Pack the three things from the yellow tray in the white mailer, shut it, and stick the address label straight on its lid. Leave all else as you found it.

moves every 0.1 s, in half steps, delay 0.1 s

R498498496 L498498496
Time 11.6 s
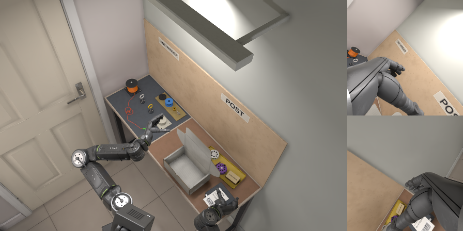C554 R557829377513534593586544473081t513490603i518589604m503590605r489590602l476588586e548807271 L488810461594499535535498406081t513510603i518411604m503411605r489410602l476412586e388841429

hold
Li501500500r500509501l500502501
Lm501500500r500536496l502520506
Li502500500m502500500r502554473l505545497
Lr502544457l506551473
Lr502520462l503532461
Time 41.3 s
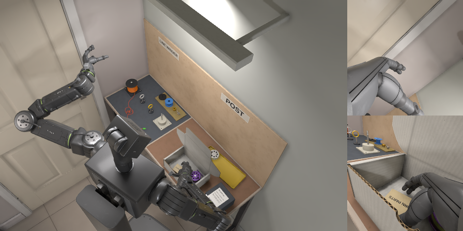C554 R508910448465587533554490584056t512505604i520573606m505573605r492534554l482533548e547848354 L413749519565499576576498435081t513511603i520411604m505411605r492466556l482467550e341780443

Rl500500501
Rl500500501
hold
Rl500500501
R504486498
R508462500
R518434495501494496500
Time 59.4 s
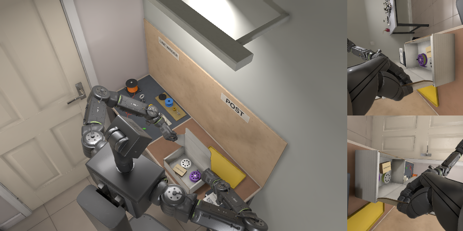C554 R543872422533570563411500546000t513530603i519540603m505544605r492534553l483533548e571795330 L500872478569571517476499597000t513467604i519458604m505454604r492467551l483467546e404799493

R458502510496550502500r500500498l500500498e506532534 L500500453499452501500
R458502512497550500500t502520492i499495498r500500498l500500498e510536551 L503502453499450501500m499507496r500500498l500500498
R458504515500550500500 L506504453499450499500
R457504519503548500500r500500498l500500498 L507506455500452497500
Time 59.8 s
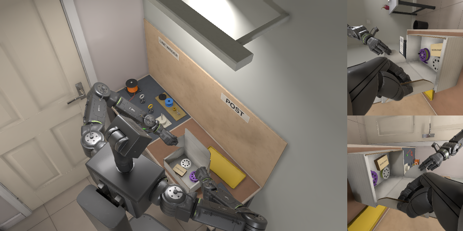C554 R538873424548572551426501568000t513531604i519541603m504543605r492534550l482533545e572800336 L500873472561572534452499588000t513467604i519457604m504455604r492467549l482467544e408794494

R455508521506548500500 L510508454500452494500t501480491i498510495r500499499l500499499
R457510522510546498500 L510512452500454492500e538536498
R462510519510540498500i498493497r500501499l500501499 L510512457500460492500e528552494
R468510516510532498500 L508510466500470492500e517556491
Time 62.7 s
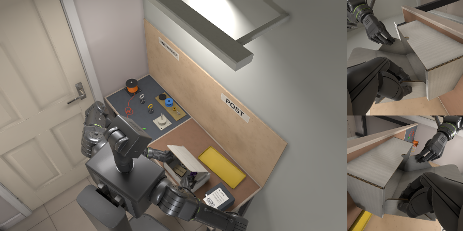C554 R525887421573542554442495582000t512531604i518541603m504542604r491536547l482535543e562830343 L494886461568542560432506573000t512466603i519457605m504455604r491464547l482465543e400821485

Rt500509497i500496498m500495497
R497498497t500501500i500499500m500499500
Rt500499500i500501500m500501500
Rt500499500i500502500m500502500
Rt500499499i500503500m500502500 Li497513493m500504498
Rt500498499i500504500m500503500
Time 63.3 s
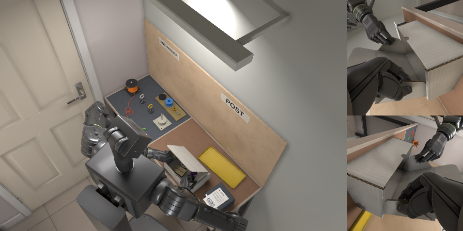C554 R525886421572543554442494582004t512527604i518543603m503544604r491536547l482535543e562830343 L494886461568542560432506573000t512466603i520457605m504455604r491464547l482465543e400822485

Rt500492500i500511502m500512501r500499503l500500502
Rt500491501i501511502m501512501l500499503 Li495510495m501503499
Rt501495501i501510502m501510501r500499506l501498505
Rt501499500i502505500r500499504l500499503
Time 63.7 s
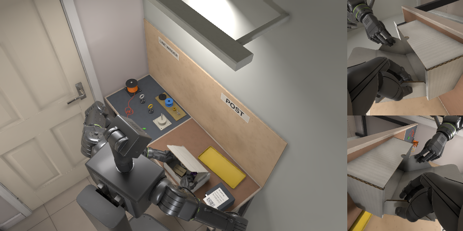C554 R525886421572543554442494582023t512520604i519554605m504556605r491535550l482533546e562830343 L493886461568542560432506573000t512467604i521458604m505455604r491464547l482465543e400822485

R500500497i501503500m501502500r500500503l500500503 Li496511494
Rt500501500r500500502l500500502
hold
R497498497
R487492490r500500501l501500501
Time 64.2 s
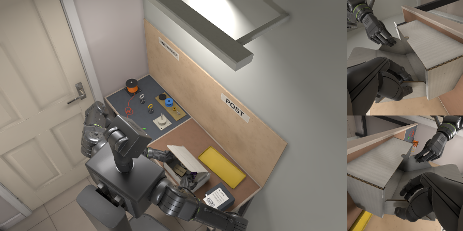C554 R525887421572543554442494582024t513521604i520557605m505557605r491534554l482533549e562830343 L494886461568542560432506573000t512467604i522458604m506456604r491464547l482465543e400822485

R468482475e485512472
R450468469503502508500t500498500i500502500m500502500e478518462 Lt501480491i494511494m499502500
R436456469508504521500r500499501e472522454
R430448483514504535500e474522464
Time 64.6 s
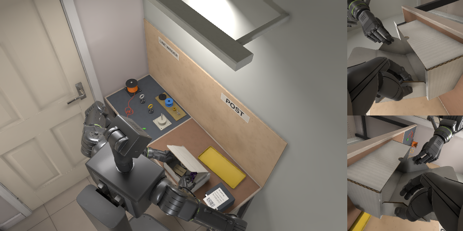C554 R521885418572543554443494582025t513520604i520558605m505558605r492534555l482533550e560831340 L494886461568542560432506573000t512467604i522458604m505455604r491464547l482465543e400822485

R434444503520506549500 Li496513493m500503499
R438442518523506557500
R441442530526508563500
R443440534527508564500
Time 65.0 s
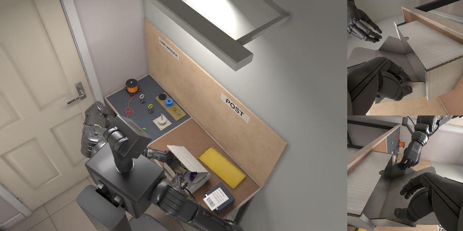C554 R511877417563554556449475582028t512519604i520559605m505559605r492534556l482533550e556835336 L493886461568542560432506573000t512467604i519457604m505455604r491464547l482465543e400822485

R444440535527508564500
R447438535528508563500
R451440534531508563500e481526523
R458440532531510563500
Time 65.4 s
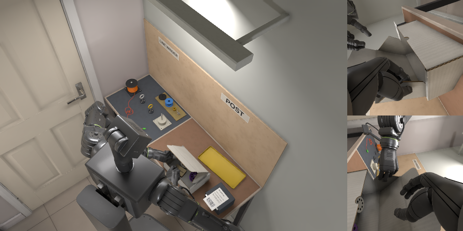C554 R501867424543565563469446578028t512519604i520559605m505559605r492534556l482533550e553840339 L493886461568542560432506573000t512467604i519457604m505455604r491464547l482465543e400822485

R464440529533512561500e469532509
R471442528533514561500e462536500
R479446525531516560500e456536494
R489450523531520560500e450538486 Lt502481492i497514493
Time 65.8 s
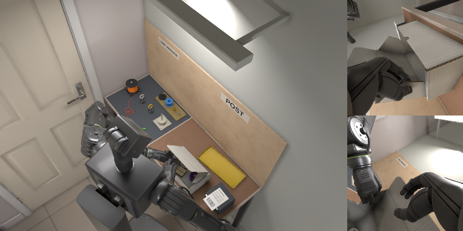C554 R494858429525565572495427568028t512519604i520559605m505559605r492534556l482533550e548845340 L493886461568542560432506573000t512467604i519457604m505455604r491464547l482465543e400822485

R499456524528522560500e446538484
R509464522524526559500e434540479
R516470521521530559500e424542475
R520478519517530552500e423538476
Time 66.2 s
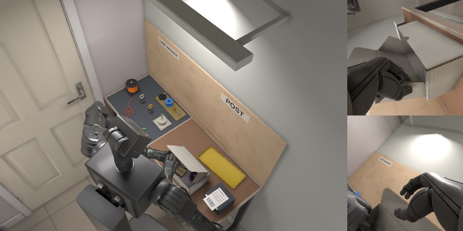C554 R494851433514561578524421557028t512519604i520559605m505559605r492534556l482533550e541850338 L493886461568542560432506573000t512467604i519457604m505455604r491464547l482465543e400822485

R519486515514528544500e429532482
R514494511508522530500e445524489
Re464514494
R503500500502506507500
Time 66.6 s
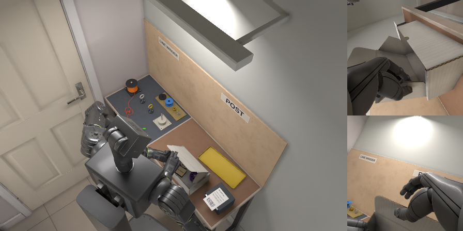C554 R497849436511558581552428545028t512519604i520559605m505559605r492534556l482533550e529855335 L493886461568542560432506573000t512467604i519457604m505455604r491464547l482465543e400821485

R501498499
hold
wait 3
R501500496
hold
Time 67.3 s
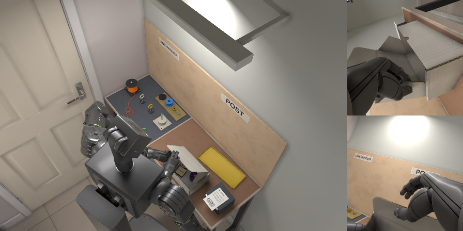C554 R497849437511558581554428544028t512519604i520559605m505559605r492534556l482533550e528856334 L493886461568542560432506573000t512467604i519457604m505455604r491464547l482465543e400821485

Lt503481492i497515492
hold
hold
R500512511t500506500i500495500m500495500
R502524527501500499500
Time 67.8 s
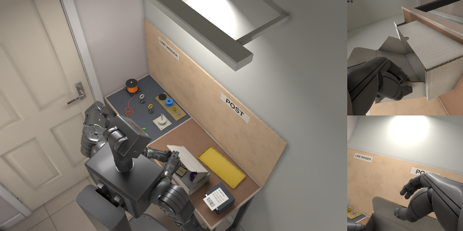C554 R497849437511558581554428544028t512519604i520559605m505559605r492534556l482533550e528855334 L493886461568542560432506573000t512467604i518457604m505455604r491464547l482465543e400821485

R505532538i500495500m500495500
R505532541t500505499m500498499
R504522528t501513496i499494498m500494497r500500498l500500499
Rt500502500i500499500m500498500r500500499l500500501
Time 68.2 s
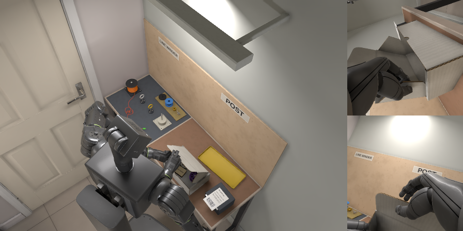C554 R498853442512557581554428543015t513526604i520553605m505554605r492533556l482533550e527857338 L493886461568542560432506573000t512467604i518457604m505455604r491464547l482465543e400821485

Rt501507498i500496499m500496499r500501498l500500499
Rt501511496i500493498m500494498r500500497l500500498
Rt503521490i499488495m499489495
Rt503521489i498488495m499489495r500500498l501500498
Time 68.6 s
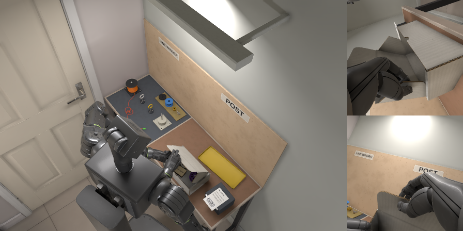C554 R498854443512557581554428543002t513534602i519549604m505549603r492534553l482533548e527857339 L493886461568542560432506573000t512467604i518457604m505455604r491464547l482465543e400821485

Rt503521489r500500498l501501498
Rr500500498
Rt503522488i498489496m500491496r500500498l500500498
Rr500500498l500500498
Rr500500498 Lm500502499
hold
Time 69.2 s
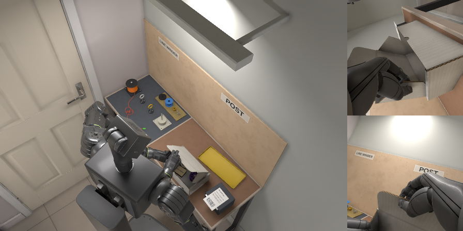C554 R498854443512558581554428544000t513536601i519546604m504546603r492534549l482534545e527857339 L493886461568542560432506573000t512467604i518457604m505455604r491464547l482465543e400821485

hold
Rt503522488i499488495r500501499l500501499 Lt501490496i499508496m500501500
Lt500501500i500501500m500501500
Li500499500m500499500
Lt500501500i500498500m500498500
Rt502522488r499501499l500500499 Lt500501500i500498500m500497500
Lt500502500i500497500m500497500
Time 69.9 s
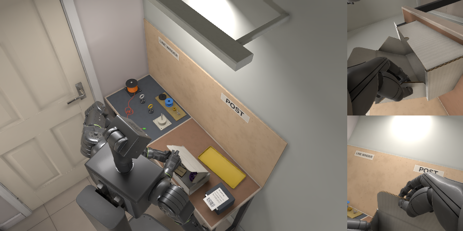C554 R498854443512557581554428544000t514536602i521546604m504545603r492535548l482535543e527857339 L493886461568542560432506573003t512470604i518455605m505454604r491464547l482465543e400821485

Lt501509500i500490501m500491501r500500502l500500502
Lt501511500i501489501m500491501r500501503l500501503
Lt501507500i502491500r500501506l500502505
Lr500501505l500501503
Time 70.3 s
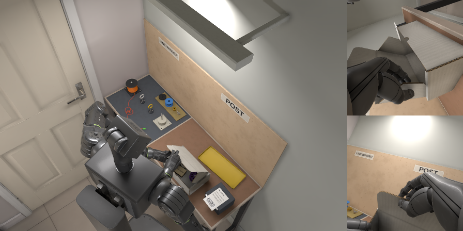C554 R498854443512557581554428544000t514536602i521546604m504545603r491535547l482535543e527857339 L493886461568542560432506573021t512478604i518445606m505445605r492465549l482466545e400821485

Li501498500m500498500r500500503l500500503
Lm500499500r500500502
L499500499r500500502
L497498497l501500501
L488492489
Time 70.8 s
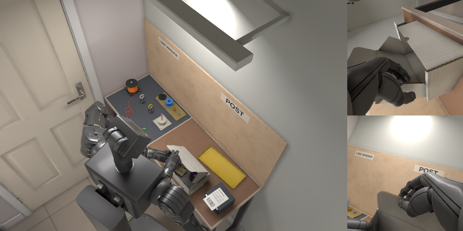C554 R498854443512557581554428544000t514536602i521546604m504545603r491535547l482535543e527857339 L493886461568542560432506573025t513480604i520442605m505442605r492466554l481467548e400821485

L471482475r500501501
Ri496487494r500501500 L453468471496502504500t500505500i500494500m500494500l500500501
L439452480489506512500t500511500i500489500m500488500e428456500
L438438513478512520500t500516500i500484500m500484500e410424502
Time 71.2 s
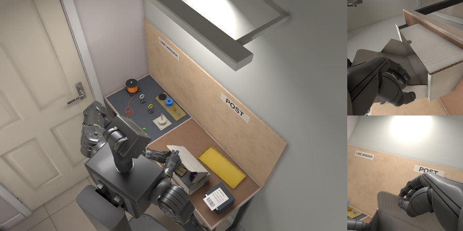C554 R498854443512557581554428544000t513536602i520546604m504545603r491535547l482535543e527857339 L490884458568543560432505573026t513480604i520441605m505441605r492466556l482467549e397820485

L449430551468518528500t500518500i500483500m500483500e405396504
L474430583461522535500t500518500i500482500m500482500e434388509
L507436606456522538500t500513500i500490500
L546450608453524538500t500507499i500494499
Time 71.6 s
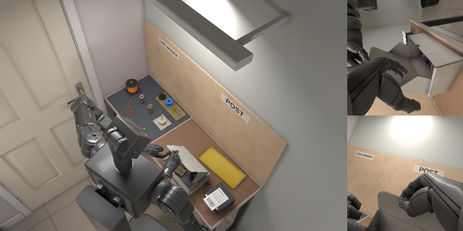C554 R498854443512557581554428543000t513536601i517546604m504546603r491536547l482535543e527857339 L481874465564562545438507578074t513504605i520416606m505418606r492467556l482467550e383803487

L586464596451524537500e590454539
L615484568453524535500e631488539
L635502535456524532500
L640520501457524531500
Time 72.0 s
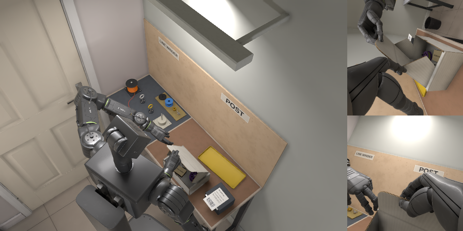C554 R498854443512557581554428543000t513536601i517546604m504546603r491536547l482535543e527857339 L493871478554582518446517583080t513508604i519417606m505414606r492467556l482467550e400799492

L639534473460524528500
L633546456461522526500
L627556442461522526500
Rt502521489i500488494m501490495 L609562438461520524500
